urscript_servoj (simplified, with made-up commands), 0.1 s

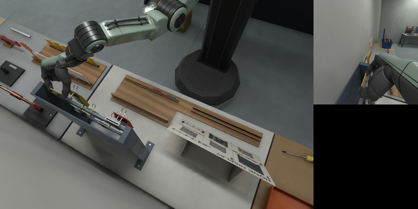R joints 15 65 55 -27 -76 80, 915 -295 421, 59 2 -81, 6 -100 2, 28, tips 20 24 149, 20 87 150, 8 54 75, -13 52 68. Torso joints 608. Base. Camera 972 217 997, -30 -28 -91, -53 85 -8
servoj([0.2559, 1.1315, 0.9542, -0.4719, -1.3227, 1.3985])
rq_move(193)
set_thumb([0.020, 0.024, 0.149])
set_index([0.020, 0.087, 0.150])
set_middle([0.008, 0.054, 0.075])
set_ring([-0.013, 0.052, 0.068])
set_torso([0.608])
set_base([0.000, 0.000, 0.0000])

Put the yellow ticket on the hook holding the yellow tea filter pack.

servoj([0.2558, 1.1305, 0.9555, -0.4720, -1.3217, 1.3987])
rq_move(197)
set_base([0.000, 0.000, 0.0005])
